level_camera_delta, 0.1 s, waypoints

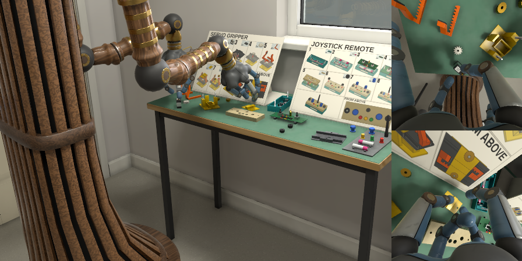R 191 577 1791, 46 84 30, 55 0 -84, 26, tips 0 -22 179, 42 0 179, 0 23 179, 26 0 114. L -111 554 1874, 0 100 1, 99 0 10, 31, tips 0 26 179, 146 0 158, 0 -25 178, -146 0 157. Base. Camera 629, -2 37 93, 100 6 0

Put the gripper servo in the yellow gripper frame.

R500516500500500500500t500500501i501500500m500501500r500500500 L501500500500500500499t500501500i500500500m500499500r500500500 B500500500
